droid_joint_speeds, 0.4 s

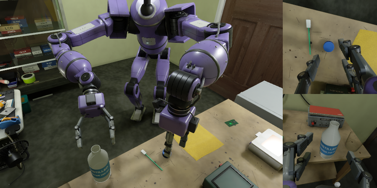R joints 109 64 -73 94 -162 30 -109, 879 -30 94, 82 43 -37, 46 -89 0, 92. L joints 133 59 -92 56 102 -83 96, 817 218 64, 0 0 -100, -94 34 0, 54. Torso joints 125. Camera 1198 191 549, -79 -17 -59, -22 98 1

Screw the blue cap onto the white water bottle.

[0.04, -0.42, 0.03, -0.68, 0.14, -0.24, -0.28, 0.28, -0.12, -0.03, -0.01, -0.02, -0.03, 0.12, 0.00, 0.58, 0.000]
